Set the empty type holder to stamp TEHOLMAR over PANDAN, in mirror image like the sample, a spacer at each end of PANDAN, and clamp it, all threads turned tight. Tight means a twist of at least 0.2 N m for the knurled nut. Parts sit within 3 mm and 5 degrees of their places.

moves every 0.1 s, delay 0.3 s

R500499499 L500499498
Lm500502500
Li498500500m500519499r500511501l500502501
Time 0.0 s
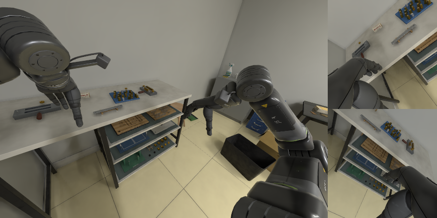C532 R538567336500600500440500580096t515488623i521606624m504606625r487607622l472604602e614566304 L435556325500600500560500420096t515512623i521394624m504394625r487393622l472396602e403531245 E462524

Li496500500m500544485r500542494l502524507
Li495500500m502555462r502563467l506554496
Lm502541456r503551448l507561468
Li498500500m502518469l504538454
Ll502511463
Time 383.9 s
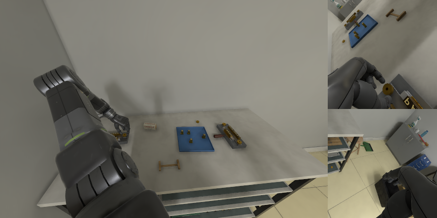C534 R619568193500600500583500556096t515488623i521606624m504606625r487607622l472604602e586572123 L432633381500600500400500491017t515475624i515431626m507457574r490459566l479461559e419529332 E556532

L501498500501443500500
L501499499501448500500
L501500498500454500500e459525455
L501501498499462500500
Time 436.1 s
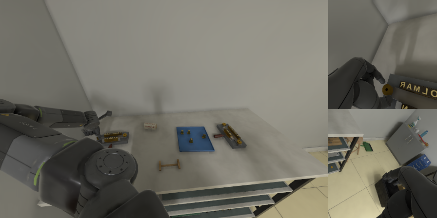C534 R619568193500600500583500556096t515488623i521606624m504606625r487607622l472604602e586572123 L391632376501600501588500453016t516475625i515432625m506457568r490458559l478459554e397538304 E556532

L501500501499444500500m500500502r500500502l501501503e513523534
L501500501499444501500r500500502
L501500500499444501500r500500502
L501499500499445501500e516519526
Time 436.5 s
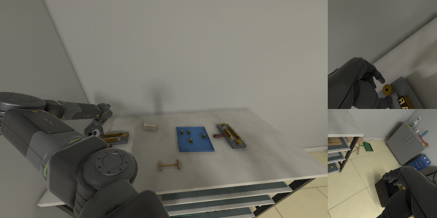C534 R619568193500600500583500556096t515488623i521606624m504606625r487607622l472604602e586572123 L391633376501600501596499527017t516476625i515431625m506457573r490459564l479461558e401545318 E556532

L501499500500450500500
L501500500500457500500
L501502500500469500500
L501503500500480500500
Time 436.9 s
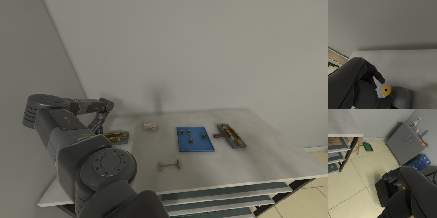C534 R619568193500600500583500556096t515488623i521606624m504606625r487607622l472604602e586572123 L391633376500600500552500586017t516476625i515431625m506457574r490459566l479461559e407553328 E556532

L501502500500490500500
hold
hold
hold
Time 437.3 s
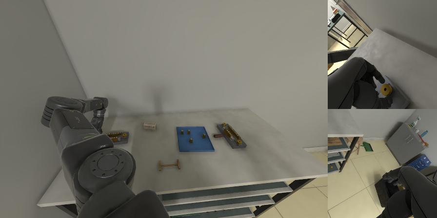C534 R619568193501600500583499556096t515488623i521606624m504606625r487607622l472604602e586572123 L391634376500600500514500599017t516476625i515431625m506457574r490459566l479461559e411556332 E556532

hold
Lt500494500i500504500
L502499500500500501500
L502499500500501501500t500494499i500504500
L501499500500504501500t499499499i500504500
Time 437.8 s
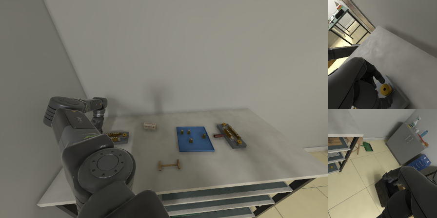C534 R619568193501600500583500556096t515488623i521606624m504606625r487607622l472604602e586572123 L391634376500600500513500599016t516475625i515431625m506457574r490459566l479461559e411556333 E556532

L501498500500512500500t499496499i500503499
L501498499500522500500t500489497i501509497m500500498r500500498l500500498e491496489
L501499499500537500500t501484496i502514496m500500497r500500497
L501499499500548500500t501487496i502510497m500500497l501500497
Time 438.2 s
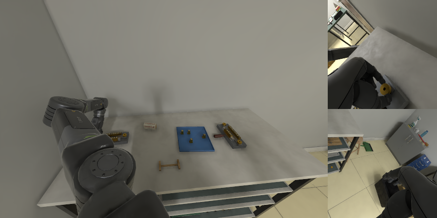C534 R619568193501600500583500556096t515488623i521606624m504606625r487607622l472604602e586572123 L391634376499600500520500598011t515472624i515434626m506457574r490459566l479461559e410555332 E556532

L501498499500554500500t500487496i502510497m500500497r500500497
L501498499500556500500t500485496i502512497m500500497r500500497l501499497e484480473
L501499500500555500500t500484495i502513496m500500497
L500499500500556500500t500483495i502514496m500500497r500500497l500500498e485481468
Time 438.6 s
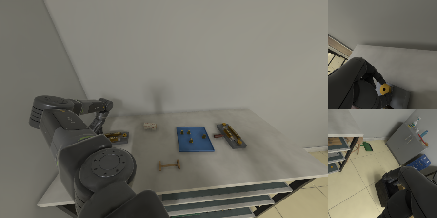C534 R619568193500600500583500556096t515488623i521606624m504606625r487607622l472604602e586572123 L391634376500600500571500570009t516470624i516436625m507457571r490460563l479461556e405550325 E556532

L500499499500556501500i502514495m500500497l500500498
L500499499500556501500m500500497r500499497l500500498e488481464
L500499500500556500500
L500499500500555500500m500500497r500499498l500499498e491484463
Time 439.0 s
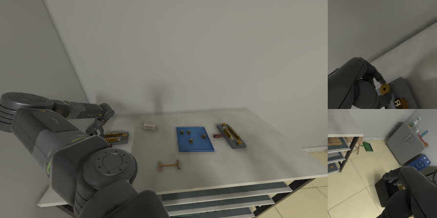C534 R619568193500600500583500556096t515488623i521606624m504606625r487607622l472604602e586572123 L391634376500600500600500502008t516470624i516437625m507456567r490460560l479460554e400542314 E556532

L500499500500555500500
L500499500500555500500
L499499500500552500500m500498499r499499499l500499499
L499499500500550500500
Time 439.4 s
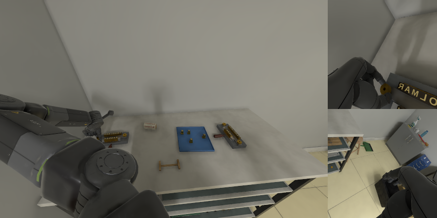C534 R619568193500600500583500556096t515488623i521606624m504606625r487607622l472604602e586572123 L391634376499600500574500432008t517469624i516436625m507456564r490459557l479459551e397535301 E556532

L499499501500543499500
L499498501500536499500
L499498501500526499500
L500499501501518500500
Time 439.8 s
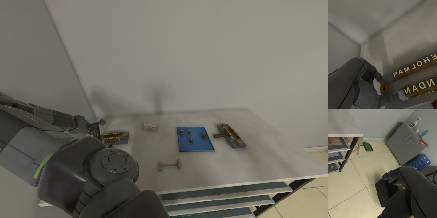C534 R619568193501600500583499556096t515488623i521606624m504606625r487607622l472604602e586572123 L391634376499600500515500401009t517469624i515436625m507455563r490458556l478458551e401527302 E556532

L500499501501509500500t498485495i502515495r500499499
hold
hold
hold
